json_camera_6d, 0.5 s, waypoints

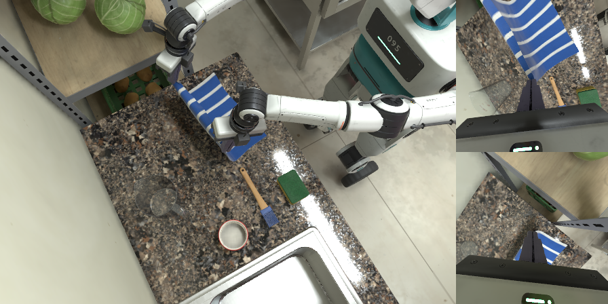R -168 -227 1106, -21 31 93, 50 -78 37, 2. L -6 -14 1037, -23 35 91, 94 -14 30, 2. Camera 1147, -3 -30 -95
{"right": {"position": [-0.168, -0.227, 1.106], "rotation": [-0.838, -0.545, -0.010, 0.503, -0.781, 0.371], "gripper": 0.002}, "left": {"position": [-0.006, -0.014, 1.037], "rotation": [-0.231, -0.926, 0.297, 0.945, -0.141, 0.297], "gripper": 0.002}}

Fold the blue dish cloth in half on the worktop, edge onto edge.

{"right": {"position": [-0.121, -0.257, 1.152], "rotation": [-0.838, -0.545, -0.004, 0.506, -0.782, 0.363], "gripper": 0.000}, "left": {"position": [0.047, -0.048, 1.083], "rotation": [-0.243, -0.926, 0.288, 0.963, -0.194, 0.189], "gripper": 0.000}}
